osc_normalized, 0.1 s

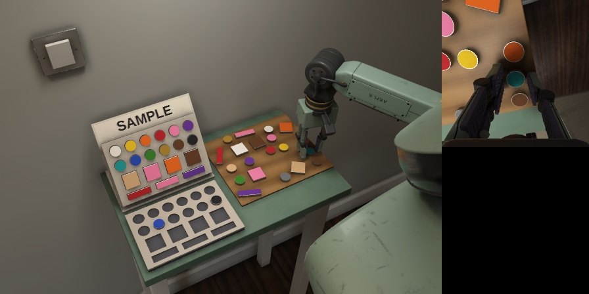R 623 -231 28, 0 0 -100, -32 -95 0, 34. Base. Camera 63 354 833, 61 -35 -72, -51 -86 -1

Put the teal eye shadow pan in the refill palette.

[0.000, 0.000, 0.000, 0.000, 0.000, 0.000, 0.67, 0.000, 0.000, 0.000]
